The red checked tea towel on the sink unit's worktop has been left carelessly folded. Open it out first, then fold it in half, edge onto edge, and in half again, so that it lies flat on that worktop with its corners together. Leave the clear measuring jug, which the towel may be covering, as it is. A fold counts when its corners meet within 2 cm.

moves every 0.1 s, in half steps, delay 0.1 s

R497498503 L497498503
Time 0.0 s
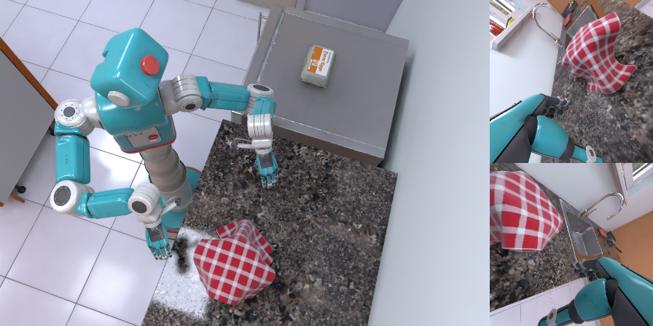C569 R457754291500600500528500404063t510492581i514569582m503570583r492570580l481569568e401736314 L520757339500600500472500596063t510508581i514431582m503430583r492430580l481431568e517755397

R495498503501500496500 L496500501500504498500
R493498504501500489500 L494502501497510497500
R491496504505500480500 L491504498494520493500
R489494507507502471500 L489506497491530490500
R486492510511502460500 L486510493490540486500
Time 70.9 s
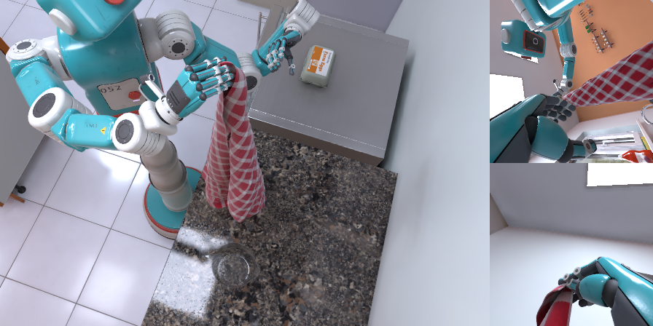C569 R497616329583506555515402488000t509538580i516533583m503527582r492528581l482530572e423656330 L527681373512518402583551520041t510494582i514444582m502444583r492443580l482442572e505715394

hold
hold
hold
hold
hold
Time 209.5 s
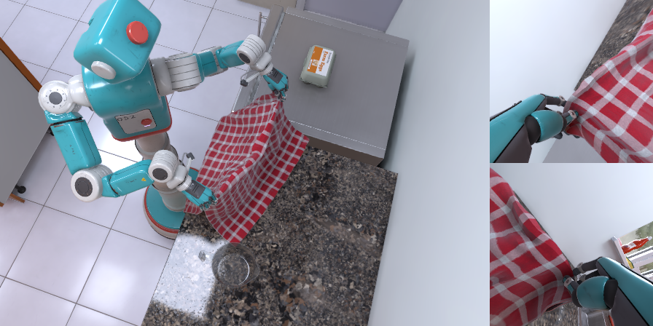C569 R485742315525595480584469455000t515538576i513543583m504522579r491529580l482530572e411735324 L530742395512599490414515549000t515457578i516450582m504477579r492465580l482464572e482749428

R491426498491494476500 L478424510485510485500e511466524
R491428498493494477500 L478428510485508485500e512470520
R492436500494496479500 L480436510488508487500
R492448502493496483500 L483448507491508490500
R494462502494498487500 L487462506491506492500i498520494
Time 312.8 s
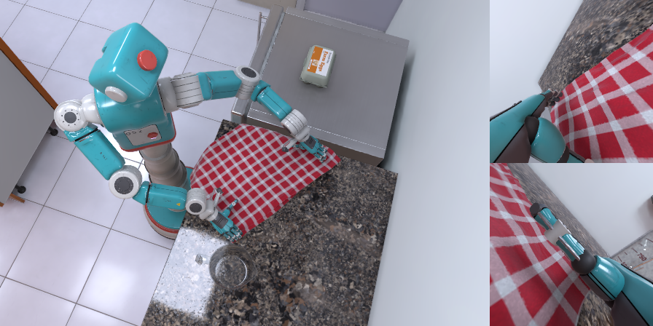C569 R498803310525597494575477438049t581513527i514570582m503572582r492571580l481569567e425760333 L558796370497600502408496539063t510524569i513413570m502412571r492412568l480417554e505761416

L481496499497478497500
L487498499499486498500
hold
L496498501
hold
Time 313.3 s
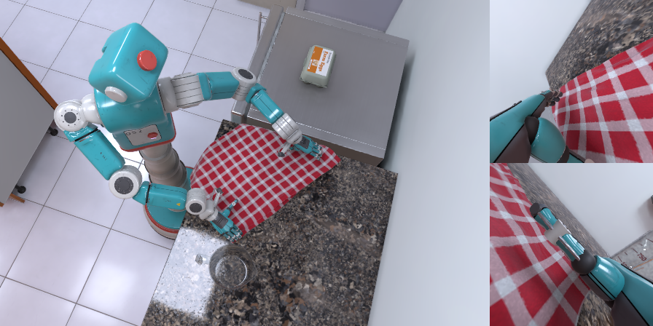C569 R498803310525597494575477438049t581513527i514570582m503572582r492571580l481569567e425760333 L556796370498600501404498528063t510524569i513413570m502412570r492412568l480417554e504763416

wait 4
L499500502
hold
hold
L494498502
R494502502500500500500 L483500505499498498500
R494500502499500498500 L468500511499496498500
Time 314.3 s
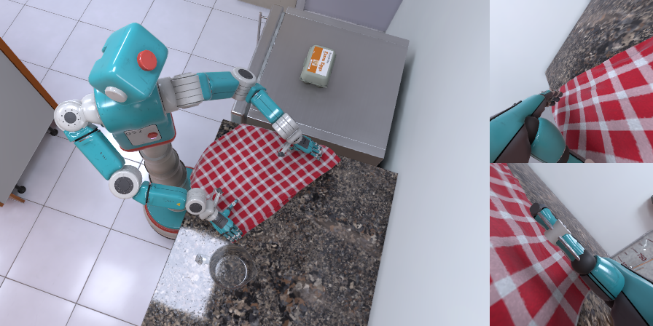C569 R498803310525597494575477438049t581513527i514570582m503572582r492571580l481569567e425760333 L555796370498600501404498528063t510524569i513413570m502412570r492412568l480417554e504763416

R494500502501500498500 L451502516499494498500
R496496499501500498500 L441504519499494498500
R496488499499498498500 L445510518499494498500
R498478501499498498500 L456514515500494500500
R502466499500500500500 L473520508500496500500
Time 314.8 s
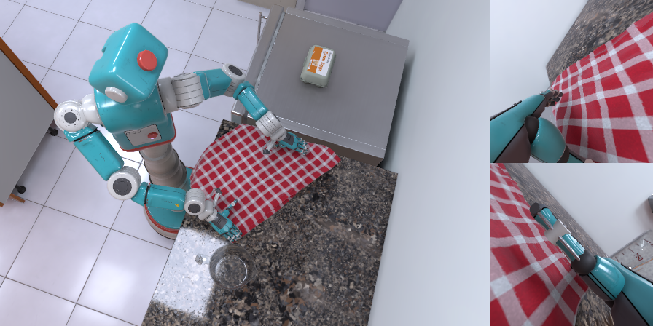C569 R498801310527596494575475439047t581513527i514569582m502570583r492570580l481569567e423760332 L543798374500600500403500522063t510524569i513413570m502412570r492412568l480417554e494767422

R504460499 L488524503
R502458499501502502500 L497524503
R500464500 L499520502
R499478502 L498512501
hold
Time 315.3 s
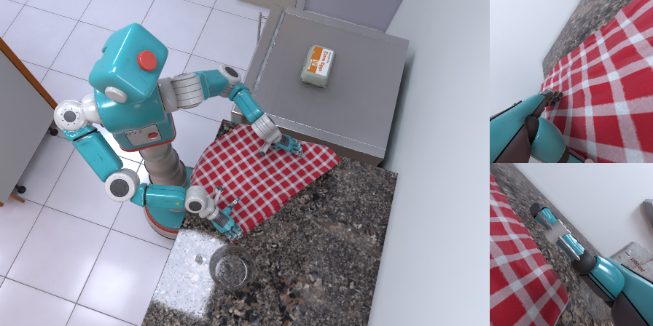C569 R500793309526596494575476438047t581513527i514569582m502570583r492570580l481569567e424757330 L542804374500600500402500522063t510524569i513413570m502412570r492412568l480417554e492769422

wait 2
Lm501500501
R495498505501496502500t493490520
R495496512499490504500t479483537
R494494523498482507500t460481545
R491492534497474511500t442487537
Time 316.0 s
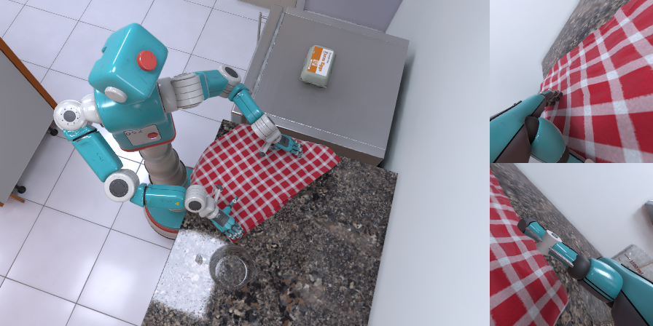C569 R499792310525597495577477440056t576504544i514569582m502570583r492570580l481569567e423756329 L542804374500600500402500522063t510524569i513413570m503411570r492412568l480417554e491769422

R489490543498466515500t449495521 Lm500501501
R489488549499460517500
R488490551497458518500
R488492551496456516500t493501500e504478491 Lm501502501
R488496551498456513500 Le506494500
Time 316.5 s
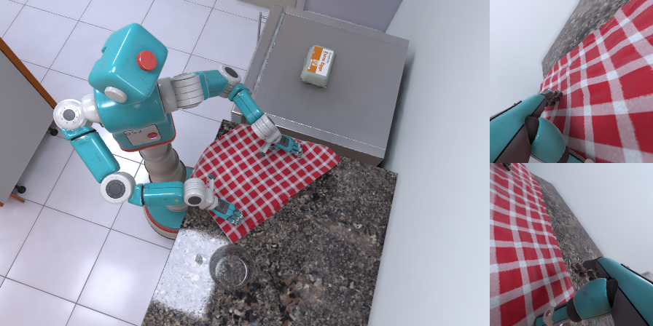C569 R497790321513599498594487467063t514492581i514569582m502570583r492570580l481569567e422753327 L542804374500600500402500522063t510524569i513413570m502411571r492412568l480417554e491769422

R487502549497456511500
R489508549499454511500
R488512545498454509500
R489512541500456506500
R490514538499458504500
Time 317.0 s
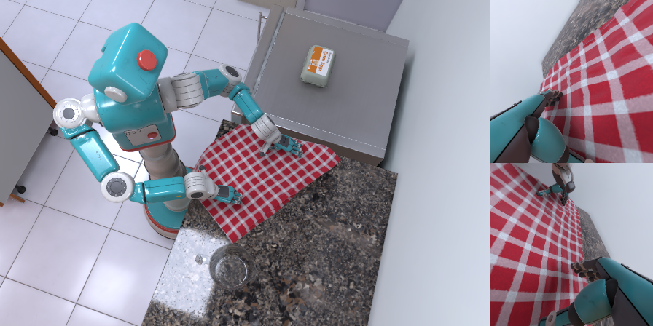C569 R495792334502600499599498511063t510492581i514569582m502570583r492570580l482569567e423750327 L542804374500600500402500522063t510525569i513413570m503412570r492412568l480417554e492768422

R491512534499466504500
R493508525499476502500
R494504514500486500500
R495502505500494500500
hold
